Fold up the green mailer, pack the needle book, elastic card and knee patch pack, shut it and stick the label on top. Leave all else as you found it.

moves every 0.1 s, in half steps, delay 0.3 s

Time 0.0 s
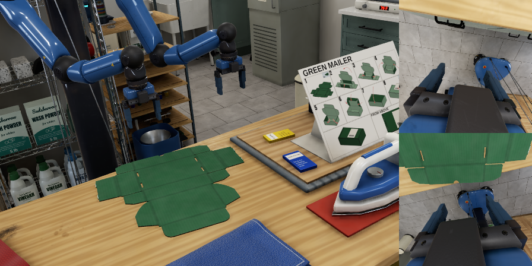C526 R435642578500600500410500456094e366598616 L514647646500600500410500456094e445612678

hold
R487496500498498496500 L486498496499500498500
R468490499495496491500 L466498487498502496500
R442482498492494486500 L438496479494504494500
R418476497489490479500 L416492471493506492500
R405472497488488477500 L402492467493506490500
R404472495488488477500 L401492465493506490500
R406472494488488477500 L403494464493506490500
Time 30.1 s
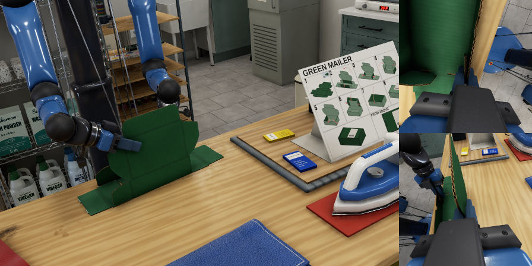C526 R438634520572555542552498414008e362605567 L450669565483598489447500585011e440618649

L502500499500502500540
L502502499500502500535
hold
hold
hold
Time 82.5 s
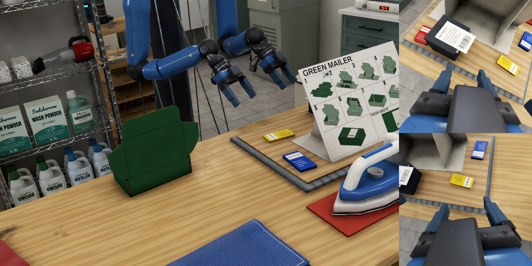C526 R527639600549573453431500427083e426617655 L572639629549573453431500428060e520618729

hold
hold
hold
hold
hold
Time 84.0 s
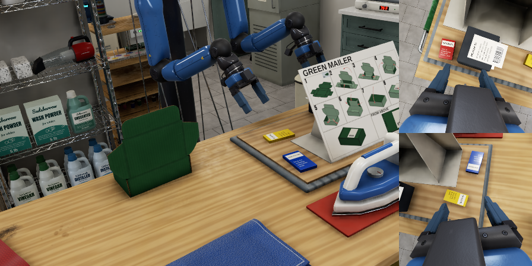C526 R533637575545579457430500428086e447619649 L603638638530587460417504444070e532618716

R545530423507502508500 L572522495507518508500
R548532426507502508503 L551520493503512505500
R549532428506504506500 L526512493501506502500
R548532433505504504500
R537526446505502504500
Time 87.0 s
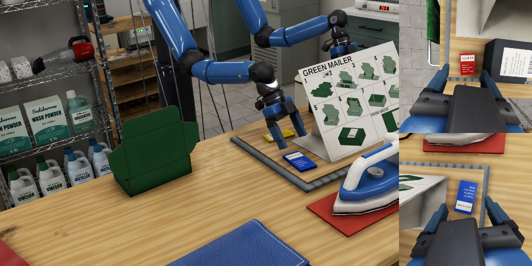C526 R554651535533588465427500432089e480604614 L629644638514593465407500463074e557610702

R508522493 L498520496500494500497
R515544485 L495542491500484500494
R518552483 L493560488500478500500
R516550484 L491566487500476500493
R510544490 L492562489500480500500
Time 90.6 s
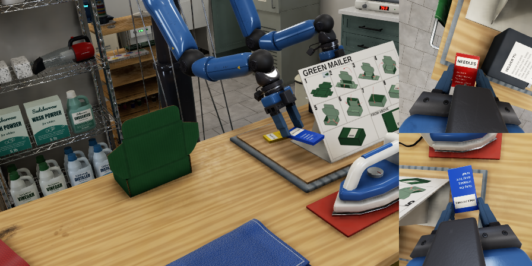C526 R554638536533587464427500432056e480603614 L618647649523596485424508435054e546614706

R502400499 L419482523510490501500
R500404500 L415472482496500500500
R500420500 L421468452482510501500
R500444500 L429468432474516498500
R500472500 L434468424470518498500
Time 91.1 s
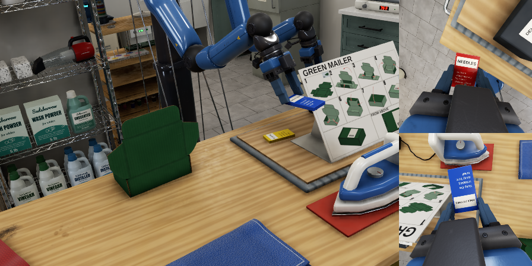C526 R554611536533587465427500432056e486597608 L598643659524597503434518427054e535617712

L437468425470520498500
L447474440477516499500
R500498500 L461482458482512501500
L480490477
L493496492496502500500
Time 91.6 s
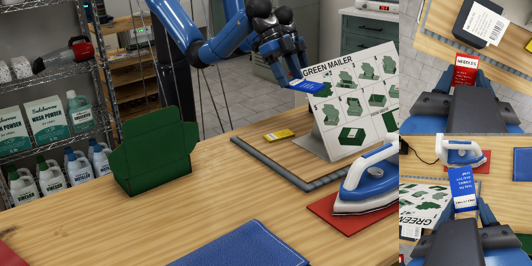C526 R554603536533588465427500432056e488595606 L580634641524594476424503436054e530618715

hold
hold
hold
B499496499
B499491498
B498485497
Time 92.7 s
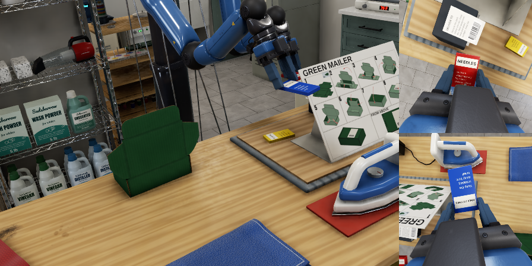C526 R548603532532588464426500433056e482595602 L573633634522593470421499439054e525618711

B493454489
B492451488
B491448487
B491446487
B491445487
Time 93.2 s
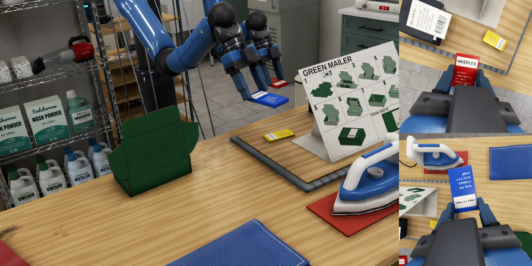C526 R520603515531588463423500436056e454595586 L549633616521593469419499442054e502618694

B490444486
B490444486
B491445487
B492447487
B492450488
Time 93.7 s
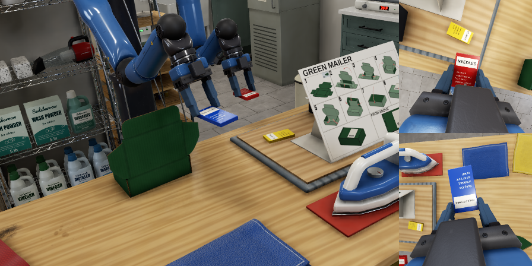C526 R487603498530588462421500439056e429595574 L521633597520593469416500446054e481618679

B492453489
B493456489
B493460490
B494465492
B495471493
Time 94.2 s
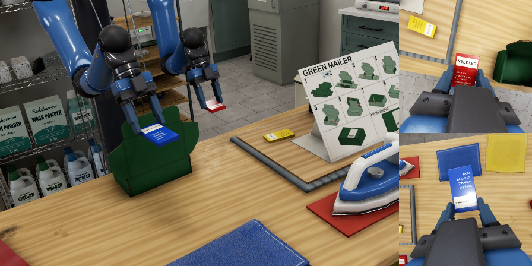C526 R453603481528588460418500443056e398595560 L492633579518593468413500450054e455618663

B497476494
B497482495
B498488497
B499494499
hold
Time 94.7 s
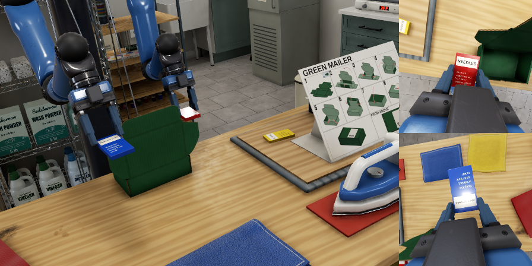C526 R429603471527587459416500446056e376595551 L471633567518593467412500453054e437618652

hold
hold
hold
hold
L483502493
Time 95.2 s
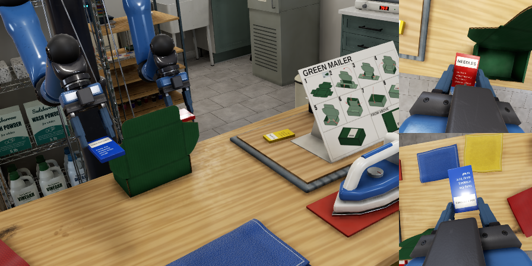C526 R427603470526587459416500446056e375595551 L469633566517593467412500453054e436618651

L466508487500498500500
L445514478500496500500
L427516471500496500500
L421516468500496500500
L421518468500496500500
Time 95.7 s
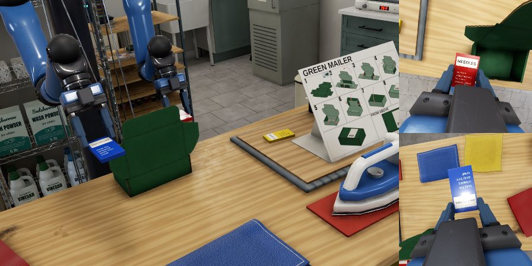C526 R427603470526587459416500446056e375595551 L464634564518593467412500452054e434618651

L418518467498496501500
L422518470498496501500
L439514476500496500500
L460508485
L480504493
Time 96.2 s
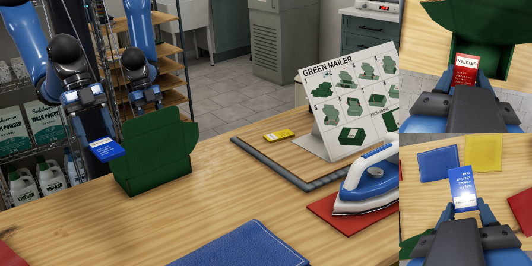C526 R427603470526588459416500446056e375595551 L442639555520593468415500448054e432618647

hold
hold
hold
hold
L500500500500498500500
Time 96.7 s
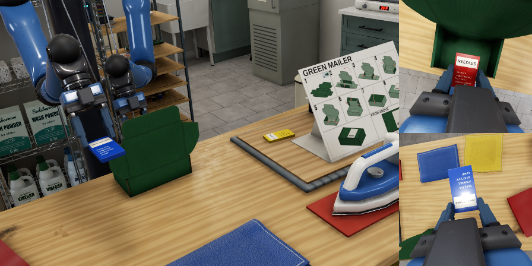C526 R427603470526587459416500446056e375595551 L434641552520593468415500447054e430617644

L503506494
L512516480500502500500
L521530463
L527546453500502500500
L524556460
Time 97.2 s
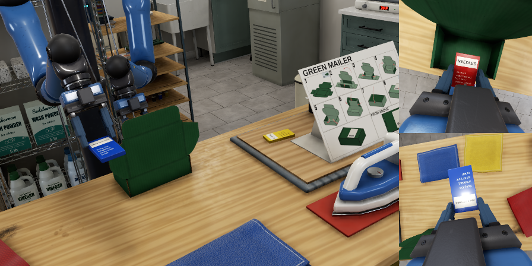C526 R427603470526587459416500446056e375595551 L436643550520593468415500447054e431617643

L515562474
L507566487
L503566496
L501558502
L501544502
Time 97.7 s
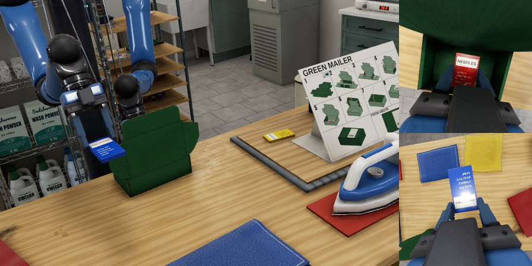C526 R427603470526588459416500446056e375595551 L441657541520593469415501448054e431616639

L500530500
L500520500
L500510500500502500515
L499504503
hold
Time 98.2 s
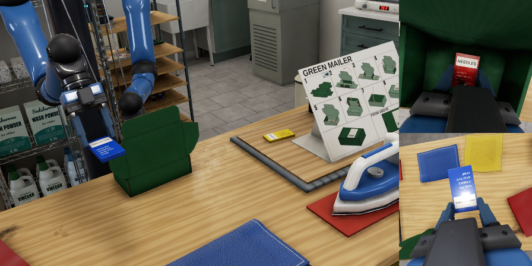C526 R427603470526587459416500446056e375595551 L441670541520593468415500448054e432616640

hold
hold
hold
hold
hold
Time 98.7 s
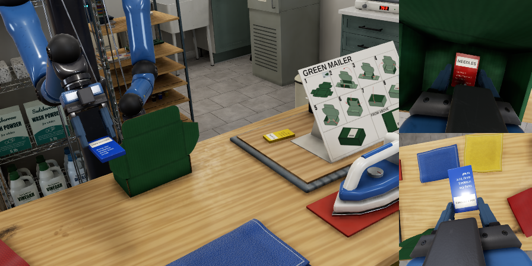C526 R427603470526587459416500446056e375595551 L441671541520593468414500448069e432616640

L500500500
L500496500
L498476501
L497452504
L492430511
L489416522500498500500
L493414538500492500500
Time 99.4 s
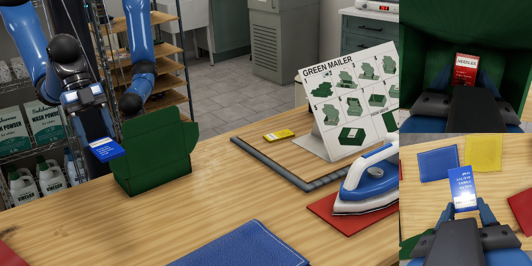C526 R427603470526587459416500446056e375595551 L441669541520593468414500448069e432616640

L504422550500484500500
L544456551500470500500
L584492545501454502500
L602510540501446502500
L606514540502446499500
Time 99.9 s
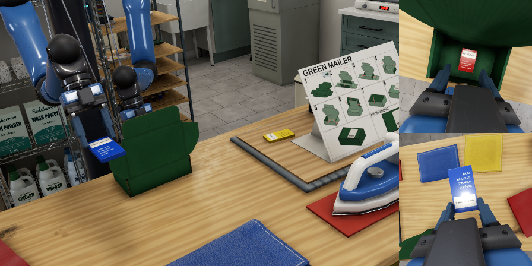C526 R427603470526587459416500446056e375595551 L441646550522593469419500441069e432617645

L605516538502448499500
L602514538500448500500
L602510538500448500500
L604508537502452499503
L605506529502458499500
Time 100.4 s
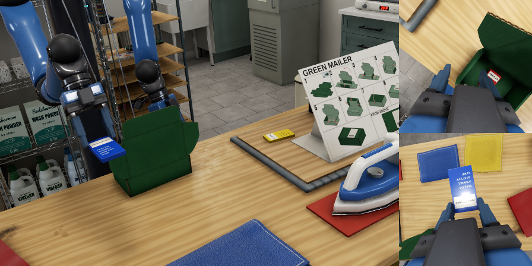C526 R427603470526588459416500446056e375595551 L469649561532593484457500410069e435617646

L606504524501462497500
L608502519501464497500
L609500516499468498500
L608498514499472498500
L607496512501472497500
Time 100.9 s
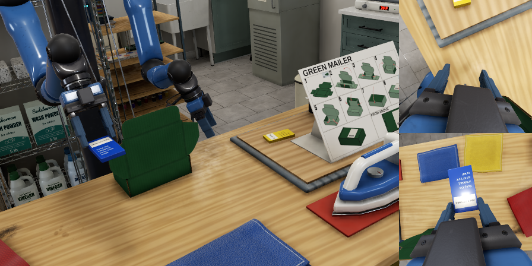C526 R427603470526587459416500446056e375595551 L495651569536593498494500400072e441616641

L607494512501472497500
L604496512499474498500
L585496510500480500500
L563496507500486500500
L533496502499492498500
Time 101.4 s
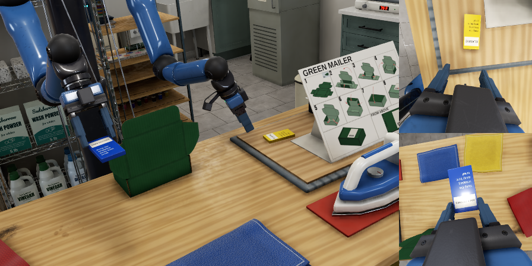C526 R427603470526587459416500446056e375595551 L527651573536593509525500403072e459609629

hold
hold
hold
L511512503
L524526507
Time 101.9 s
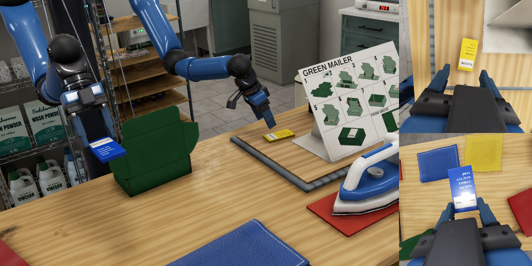C526 R427603470526588459416500446056e375595551 L539651575535593513534500406072e464605626

L533538510
L535544510
L527542508
L515536508
L507530505
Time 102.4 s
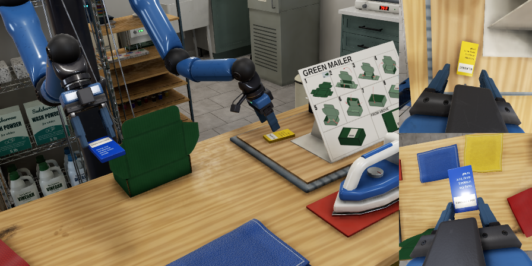C526 R427603470526587459416500446056e375595551 L543656576535593513534500406072e467604625

L504524503
L501512502
L500504500
hold
L500498500500500500460
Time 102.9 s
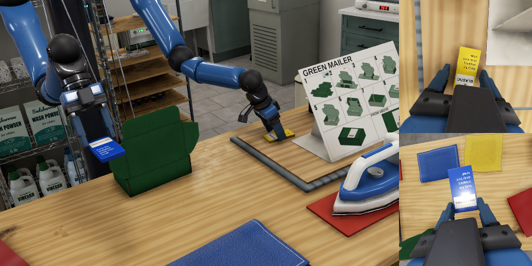C526 R427603470526587459416500446056e375595551 L548666577535593513534500406072e470602625

L498498501500500500460
L498498501500500500460
L500500500500500500460
hold
hold
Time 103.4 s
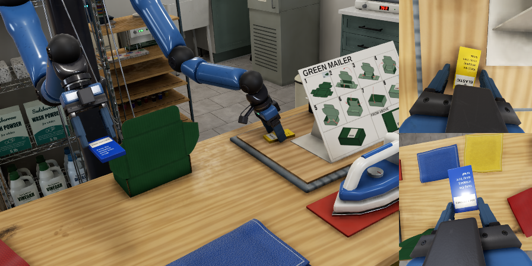C526 R427603470526587459416500446056e375595551 L548666577535593513534500406062e470603625

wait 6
L501500502
hold
hold
hold
L498480501
L496454500
L485428494
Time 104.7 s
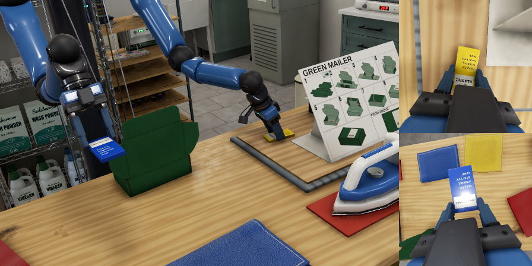C526 R427603470526587459416500446056e375595551 L548666577535593513534500406049e470602625

L467418490500504500500
L440434485502516499500
L413460482502528499500
L398478480500536500500
L394490480501540502500
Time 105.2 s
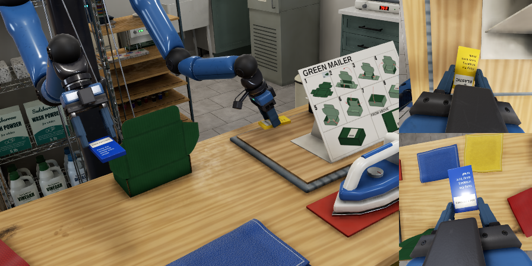C526 R427603470526588459416500446056e375595551 L543651576536593511531499405049e467604626

L392494481501540502500
L391494480500540500500
L393494479500540500500
L395496479501540502500
L412496484501532502500
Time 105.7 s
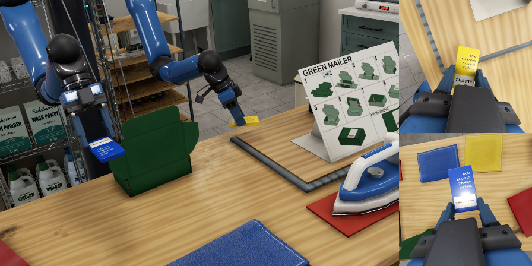C526 R427603470526588459416500446056e375595551 L512646570538593497493500400049e448614636

L432496489500524500500
L443492497500520500500
L442486506501518502500
L427476512501520502500
L408472516500524500500
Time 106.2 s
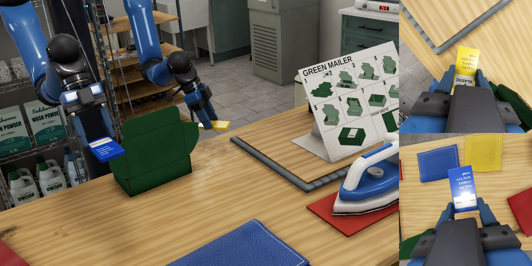C526 R427603470526587459416500446056e375595551 L491644567536593488467500406049e440616643

L399472516500528500500
L397474511500530500500
L396482497501534502500
L396494481501538502500
L405512459501542502500
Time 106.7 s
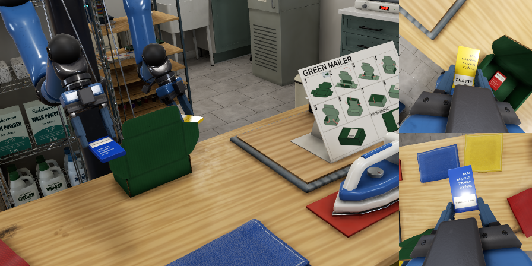C526 R427603470526587459416500446056e375595551 L465637571532592479444501417049e434618653

L415526444499542503500
L435526447498536501500
L453520460498526501500
L474512478498514501500
hold
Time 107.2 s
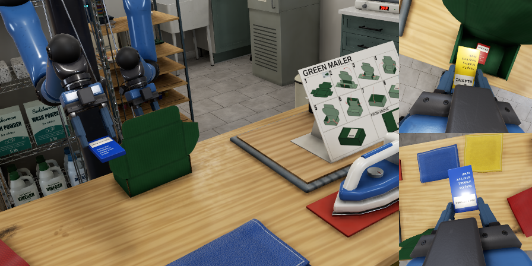C526 R427603470526587459416500446056e375595551 L442639562523593470420501440049e432618652

hold
hold
L502512478
L503530455
L503546443500502500500
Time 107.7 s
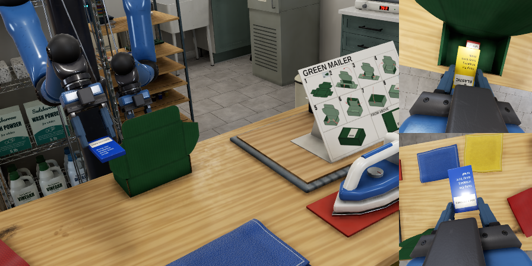C526 R427603470526587459416500446056e375595551 L438642558520593468415500448049e431618650

L502558442
L504568461
L502572483
L503564496
L501550502
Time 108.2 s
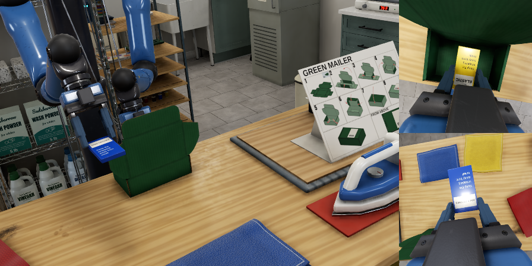C526 R427603470526588459416500446056e375595551 L438653545520593468414500448049e431617642

L500534500
L500520500500500500515
L500508500
hold
hold
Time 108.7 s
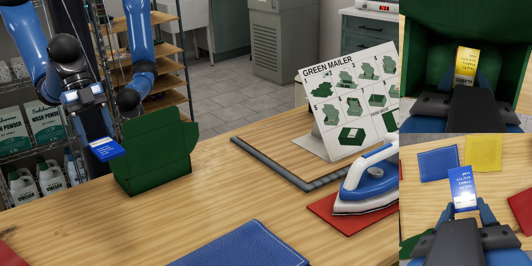C526 R427603470526587459416500446056e375595551 L439667544519593468414500449049e431617642

hold
L498500501
hold
hold
hold
R480510513 L499478503
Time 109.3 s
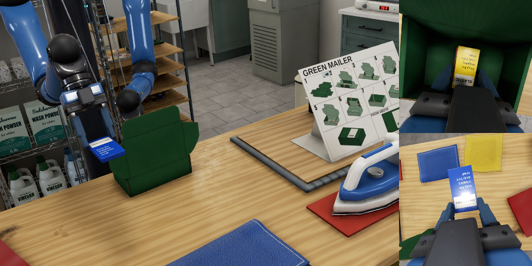C526 R427603470526587459416500446056e375595551 L439668544519593468414500448064e431617643

R457520526 L497454504
R434532538 L494432510
R418538547 L489420517
R412542552 L486416533
R412544552 L490420549
R416544550 L523446558
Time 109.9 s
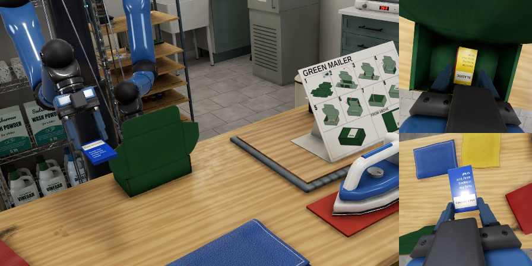C526 R416609476526587459416500446056e366604559 L438657545519593467414500448064e431617643

R419544551 L556472561
R424544557 L578488560
R434546568 L586496558
R463544582 L585500556
R492540591500502500500 L582500554
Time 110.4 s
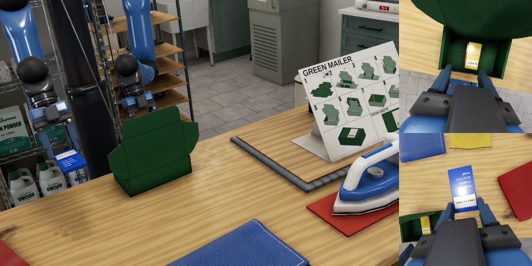C526 R395620489527587459416500446056e353613574 L442642558519593467414500449064e432618651

R522532595 L566500546
R544526594500502500500 L548500533
R556522590 L526500515
R560522586 L509502504502500499500
R565522581502500499500
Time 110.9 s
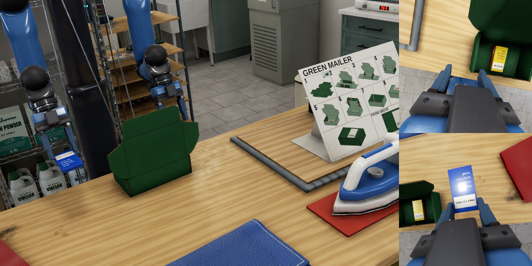C526 R389631515526587458415500447056e341619603 L465642573519593467414499449064e432619662

R572520577
R579518571502502499500
R587516564
R595514558
R595512549
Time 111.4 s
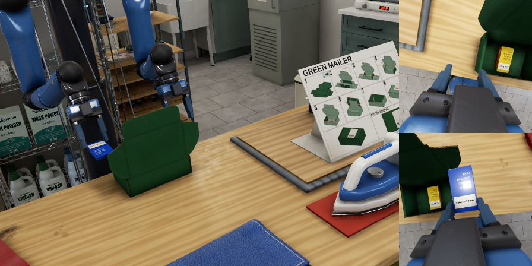C526 R405637536525587458415500448056e335618608 L467642574519593468414500449064e432619662

R580510538
R558506528
R531502515
L498498501
hold
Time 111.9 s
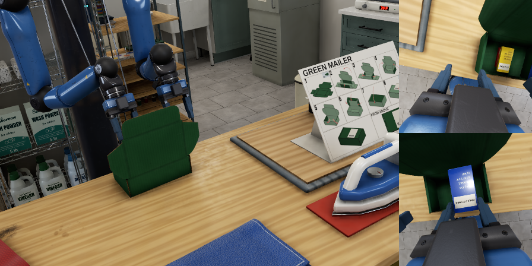C526 R431641551525587458414500449056e347619600 L467642574519593468414500449064e432619662

hold
R510512485
R524526469
R533540457
R536552453
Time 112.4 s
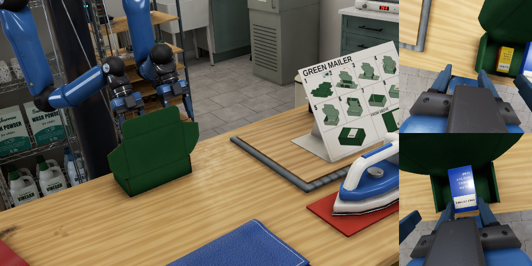C526 R433641552525587458414500449056e348618600 L467642574519593468414500449064e431619662

R526562463
R512566480
R503556494
R498544501
R500528500
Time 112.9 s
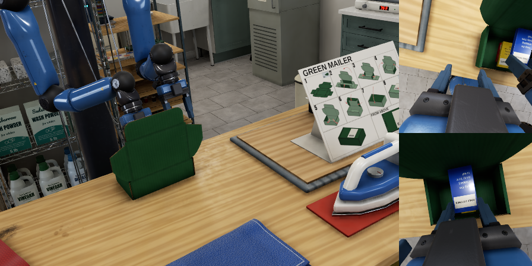C526 R440654542525588459414500449056e354618597 L467642574519593468414500449064e432619662

R500518500500500500516
R500508500
R500502500
hold
hold
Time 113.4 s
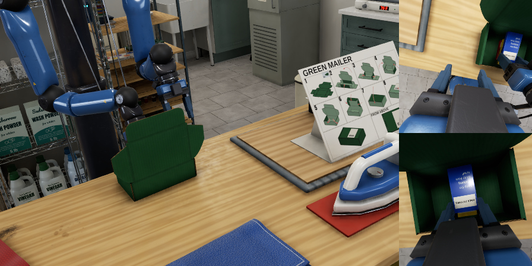C526 R441665541525587459414500449056e353618597 L467642574519593468414500449064e431619662

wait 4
R501498502
hold
hold
R500500500
R500496500 L499500498500502500500
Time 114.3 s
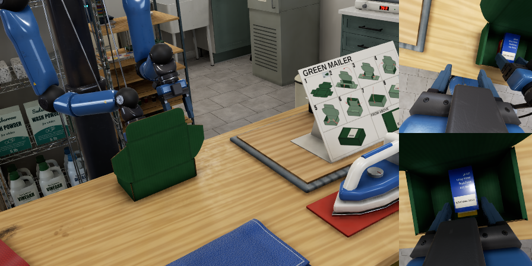C526 R441664541525587458414500449072e353618597 L467642574519593468414500449064e432619662

R500478500 L501502493500512500500
R499456503 L501504486500528500504
R494434510 L503508476500546500500
R489418517 L501512468502562499507
R480414529504502500500 L501512465502568499500
R471420534511506496497 L501512465502568499500
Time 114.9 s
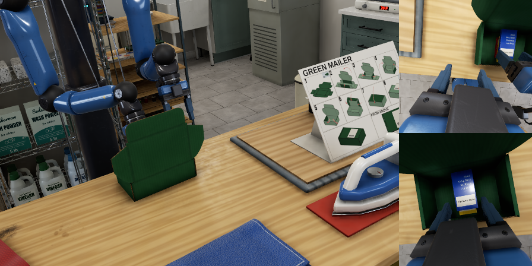C526 R441658541525587458414500449072e353618597 L467643572514593466407500462064e432619661

R467446515530516488500 L501514468502570499500
R467472490549524482500 L499514469503570501505
R471486477558528477497 L501512468502568499500
R473492471557530476494 L502512467502568499503
R475492470558530477500 L503514469502570499500
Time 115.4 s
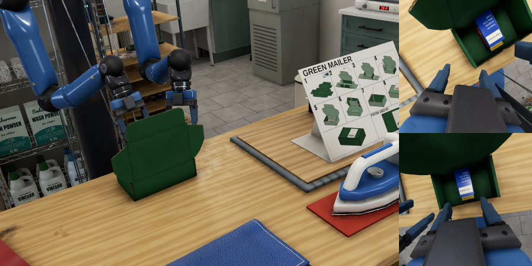C526 R434638547528591471411514457069e352618597 L468647563491593466404501527076e437618651

R476490472558530477497 L504512473500566500500
R478486471557530476500 L503508480500552500500
R478484469557528476497 L500504488500536500500
R479478461556528474500 L500502496500518500500
R483472452554528470497
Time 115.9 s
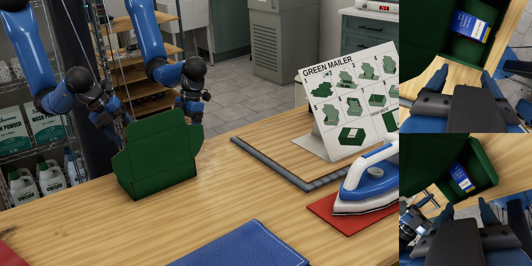C526 R427636539547587511412547501060e353617590 L468650554473594479438500579079e446614636

R488466440555528468500
R491458430553528464497
R494452419551528463500
R496450413546528463500
R496458429537522471500
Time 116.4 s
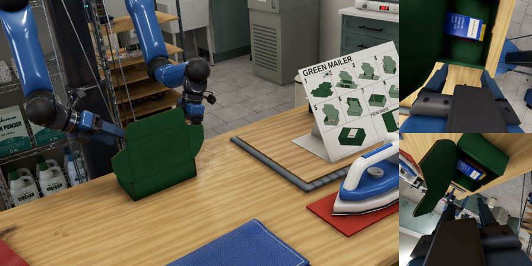C526 R422628526575556535435555552051e351615579 L468651553470594482448500586079e448613632

R497472454525516479500 L500500500
R499484478
R502494495504502498500
R501500502500500500500
hold
